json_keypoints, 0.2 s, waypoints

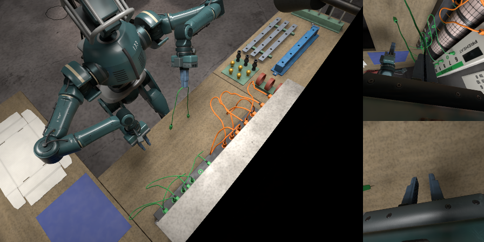R 369 -190 138, 29 0 -96, 0 -100 0, 23. L 395 82 357, 42 -51 -75, 90 18 39, 2. Base. Camera 870 -337 1134, -40 31 -86, 72 68 -9
{"right": {"points": [333.2, -190.3, 252.5, 368.5, -168.1, 137.9, 368.6, -211.5, 137.8]}, "left": {"points": [343.7, 143.2, 446.0, 404.6, 83.5, 360.9, 384.6, 79.6, 352.1]}, "base": [0.0, 0.0, 0.000]}

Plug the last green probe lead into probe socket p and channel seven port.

{"left": {"points": [343.7, 143.4, 445.7, 403.8, 83.6, 360.2, 385.4, 80.0, 352.2]}, "base": [0.1, 0.0, 0.000]}
